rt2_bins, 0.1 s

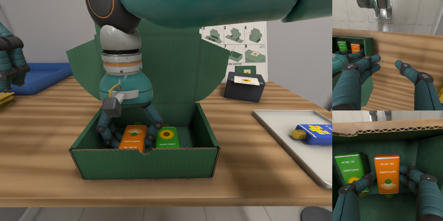R 438 70 30, -1 1 -100, -2 100 1, 45, tips 0 -31 145, 12 31 147, -12 31 146. L 402 250 172, 1 -14 -99, -2 99 -14, 31, tips 0 25 145, 12 -23 146, -12 -24 146. Base. Head 0 30. Camera 198 0 240, 87 0 -50, 0 -100 0

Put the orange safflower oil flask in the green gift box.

0 128 128 128 128 128 128 193 128 122 130 128 133 129 128 133 129 128 128 128 128 128 128 191 128 128 128 128 128 128 128 128 128 128 128 128 128 128
